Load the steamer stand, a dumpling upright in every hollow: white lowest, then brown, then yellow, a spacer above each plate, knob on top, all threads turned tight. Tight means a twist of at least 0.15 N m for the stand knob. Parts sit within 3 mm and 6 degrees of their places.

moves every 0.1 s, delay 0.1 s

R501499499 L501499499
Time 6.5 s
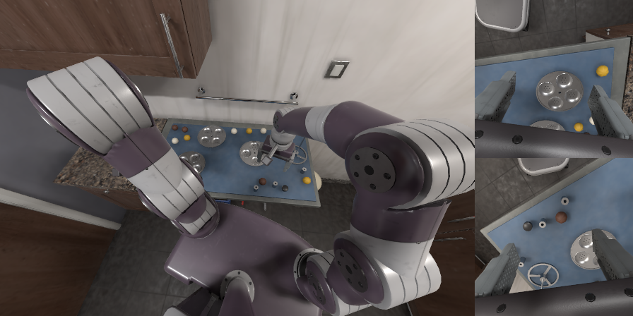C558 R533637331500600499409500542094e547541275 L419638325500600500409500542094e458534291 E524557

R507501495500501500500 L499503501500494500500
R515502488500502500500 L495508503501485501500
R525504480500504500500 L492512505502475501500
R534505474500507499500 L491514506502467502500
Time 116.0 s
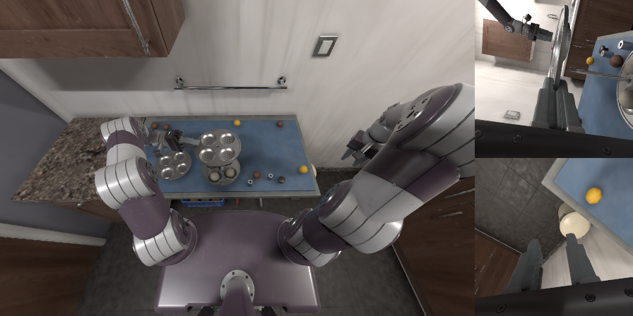C558 R606633332506600507425500566033e564538284 L458636354598500482500600500004e422585323 E500557

hold
L500500499
L499505499
L498510499
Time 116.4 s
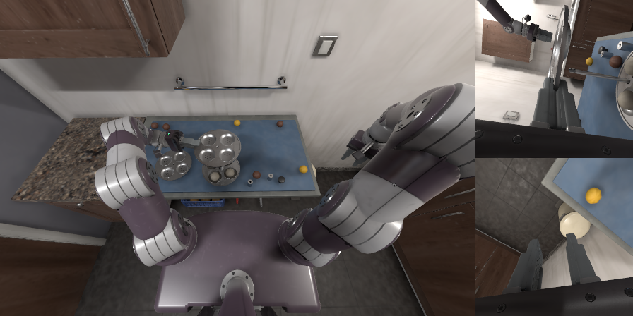C558 R606633332506600507425500566033e564538284 L458636354598500482500600500004e422586324 E500557

L499509499
L500506499
L500505498
L500504499
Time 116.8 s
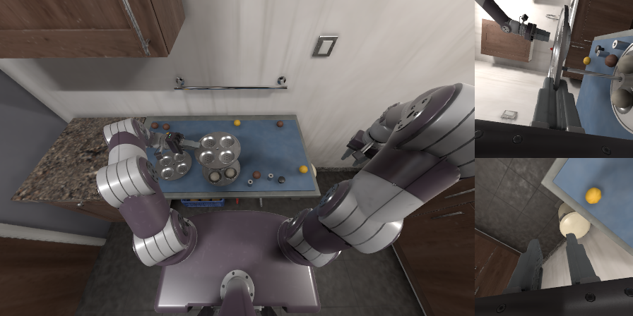C558 R606633332506600507425500566033e564538284 L458641354598500482500600500004e421589324 E500557

L500505499
L500505499
L500503499
hold
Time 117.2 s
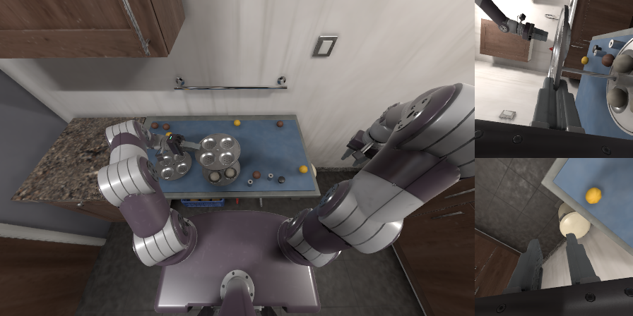C558 R606633332506600507425500566033e564538284 L458643354598500482500600500004e421591325 E500557

hold
hold
L500506499
L500514499
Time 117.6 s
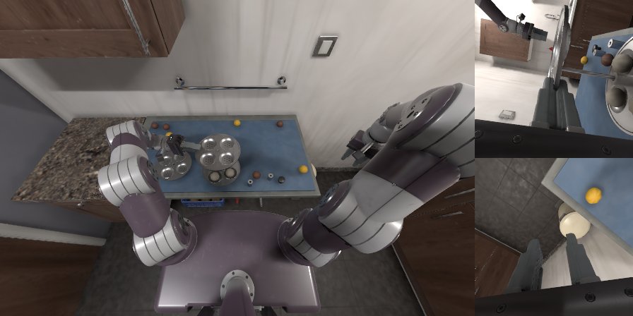C558 R606633332506600507425500566033e564538284 L458644354598500482500600500004e421592325 E500557

L500522499
L500527499
L500532499
L501534498
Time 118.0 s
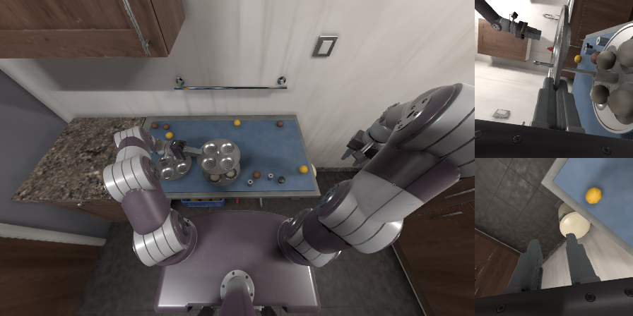C558 R606633332506600507425500566033e564538284 L458657354598500482500600500004e419602328 E500557

L501530498
L500524499
L500517499
L500510499
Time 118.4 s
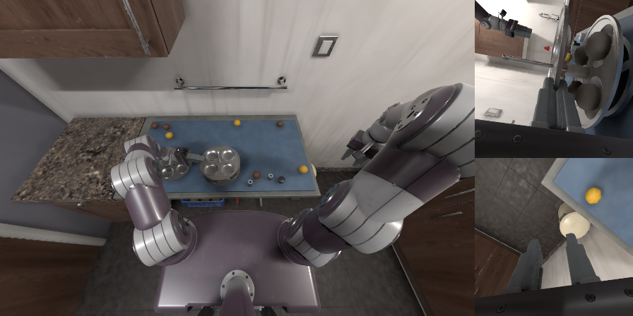C558 R606633332506600507425500566033e564538284 L458668354598500482500600500004e419613329 E500557

L500504499
L500501499500500500512
hold
hold
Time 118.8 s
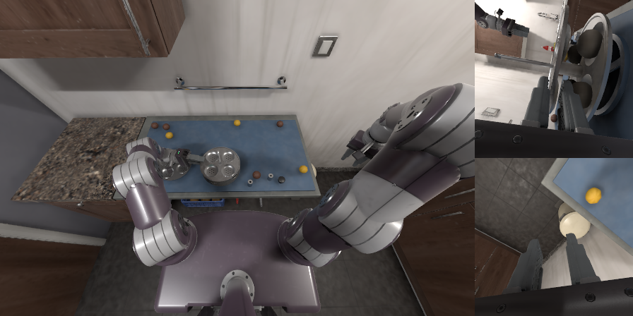C558 R606633332506600507425500566033e564538284 L458670354598500482500600500016e419614329 E500557

hold
hold
hold
L488499501
L476499504
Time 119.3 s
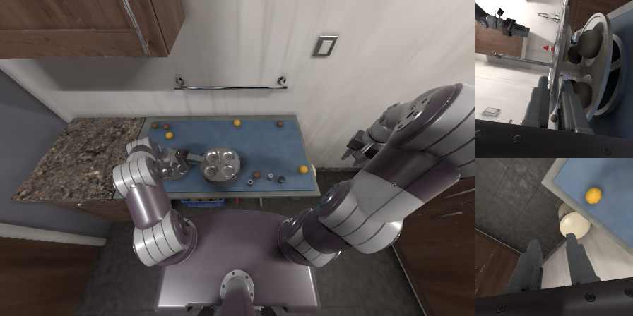C558 R606633332506600507425500566033e564538284 L456670355598500482500600500016e417615329 E500557

L470496513504497499500
L471491521509494497505
L481485531517487495500
L492481539525480494505
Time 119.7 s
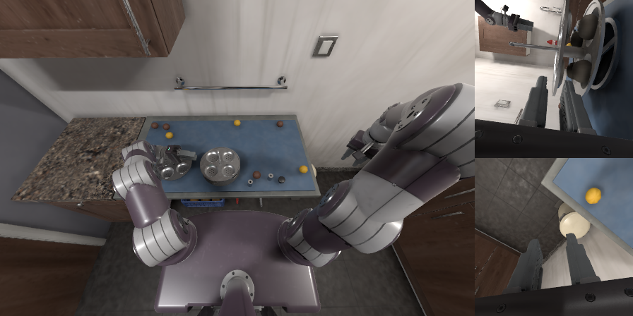C558 R606633332506600507425500566033e564538284 L445666364600498492503599514021e413619328 E500557

L494478543529476495500
L493476543530475496504
L491475544529474498500
L489474545528473499503
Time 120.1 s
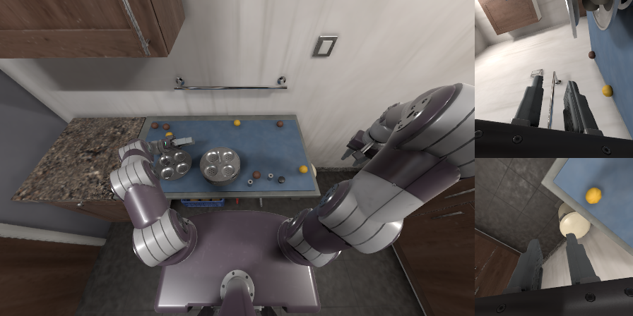C558 R606633332506600507425500566033e564538284 L441656383596488524496583556029e412616327 E500557

L489473545528472500500
L490471545528472501505e510496500
L498469546527472503500e516497503
L508467546527473504504
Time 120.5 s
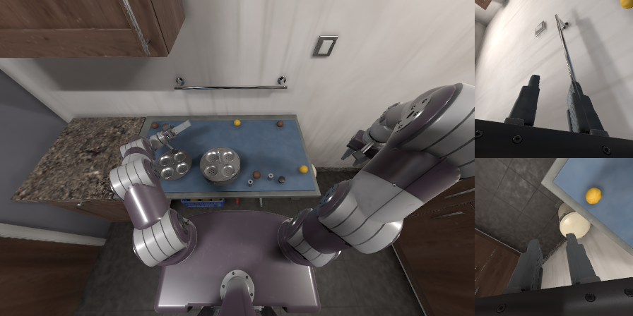C558 R606632332506600507425500566033e564538284 L439642406579471555463548579041e416614328 E500557

L522469543524476504500
L535473540521479504503
L545479534516483505500
L551486528511486505503
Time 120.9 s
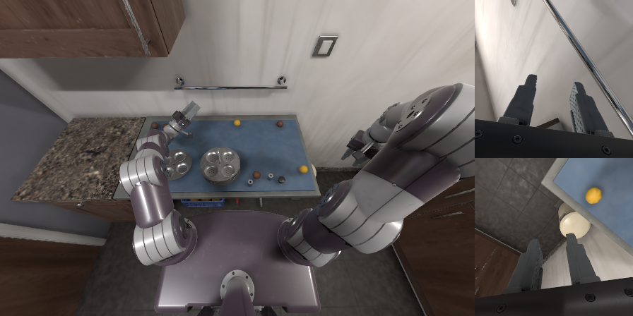C558 R606633332506600507425500566033e564538284 L452633421566459563441524577044e430613333 E500557

L554491523506488506500
L557495520503490506503
L559501516499493507500
L560506512496495508500
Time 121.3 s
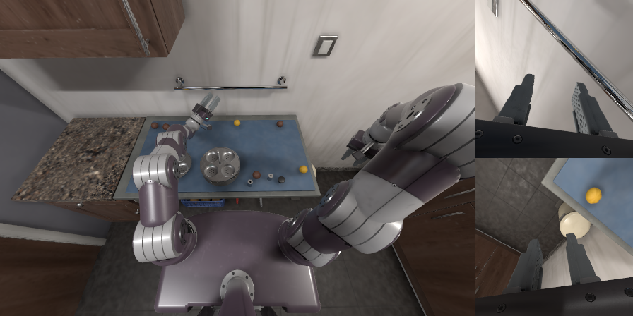C558 R606633332506600507425500566033e564538284 L476631431560461570429514569050e446611336 E500557

L561510508495496509500
L561513504493497510505
L561516499492498510500
L560517495491499511500
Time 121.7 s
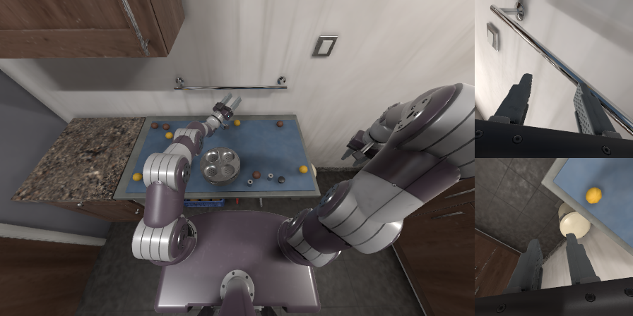C558 R606633332506600507425500566033e564538284 L502636434561476575424509565055e460608335 E500557

L559519490491500511500
L559519486491500512503
L557520482491501512500
L554521478491502512500
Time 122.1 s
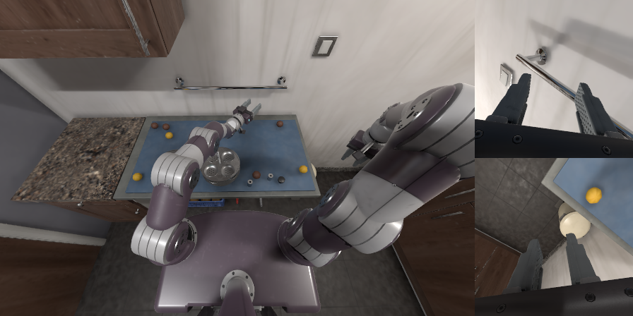C558 R606633332506600507425500566033e563538284 L528645429564497577423505564058e474605332 E500557

L552521473491503513500
L550521469490503513500
L546523465490504514500
L542525461490504516500
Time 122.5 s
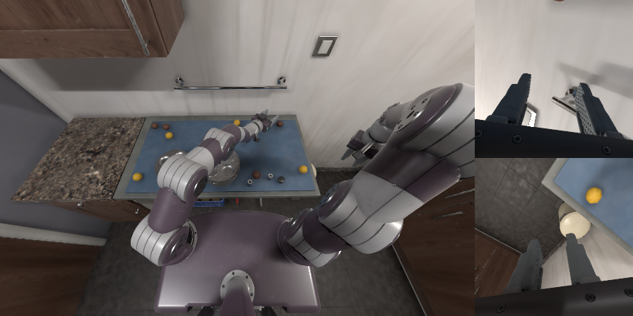C558 R606633332506600507425500566033e563538284 L551655416565520573426499567058e486601326 E500557

L535528457488504518500
L526529454486504519500
L511530454483502521500
L496529456482501522500
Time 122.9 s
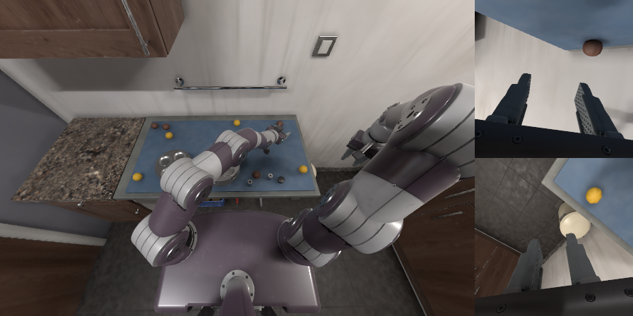C558 R606633332506600507425500566033e563538284 L562670395555558560431492571058e495595318 E500557

L485523462483500519500
Re501501501 L479517468485499515500e507474501
Re501502501 L475513470485499514500e510466508
Re500502500 L467511463483499516500e505467504
